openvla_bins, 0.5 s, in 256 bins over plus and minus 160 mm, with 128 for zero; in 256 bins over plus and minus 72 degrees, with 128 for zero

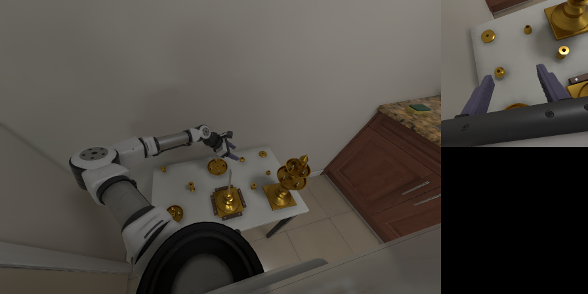R 74 29 763, 70 39 59, 14 74 -66, 66. Base. Head -14 48. Camera 748, 0 -67 -74

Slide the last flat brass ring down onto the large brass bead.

216 128 162 128 124 124 153 128 128 128 128 128
